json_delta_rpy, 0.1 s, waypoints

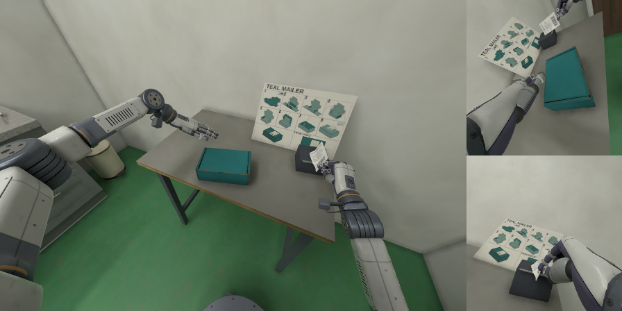R 525 -333 912, 84 11 -54, 54 -32 78, 0, tips 8 49 120, 18 44 122, 6 45 63, -10 42 56, -22 42 51. L 653 167 923, 0 -2 -100, -27 96 -2, 29, tips 55 -104 74, 27 -143 97, 5 -153 102, -18 -144 98, -39 -121 88. Base. Head 0 43. Camera 133 0 1341, 73 -1 -68, -1 -100 0

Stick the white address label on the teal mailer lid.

{"right": {"position": {"x": 0.8, "y": 0.1, "z": 9.4}, "rotation": {"roll": 16.9, "pitch": -1.2, "yaw": -4.4}, "grip": 0.01, "thumb": {"thumb_x": 6.9, "thumb_y": -2.0, "thumb_z": 1.1}, "index": {"index_x": -0.9, "index_y": 2.1, "index_z": 0.8}, "middle": {"middle_x": 0.0, "middle_y": -0.7, "middle_z": 0.3}, "ring": {"ring_x": -0.2, "ring_y": 0.2, "ring_z": -0.1}, "little": {"little_x": 0.4, "little_y": 0.0, "little_z": -0.1}}, "left": {"position": {"x": -0.8, "y": -0.5, "z": 0.4}, "rotation": {"roll": 0.0, "pitch": -0.1, "yaw": 0.5}, "thumb": {"thumb_x": 0.0, "thumb_y": 0.0, "thumb_z": -0.1}, "index": {"index_x": -0.1, "index_y": 0.0, "index_z": 0.0}, "middle": {"middle_x": -0.1, "middle_y": 0.6, "middle_z": 0.4}, "ring": {"ring_x": -0.1, "ring_y": -0.1, "ring_z": -0.1}, "little": {"little_x": -0.5, "little_y": -2.3, "little_z": -3.3}}, "base": {"forward": -0.1, "left": 0.1, "turn_left": 0.0}}
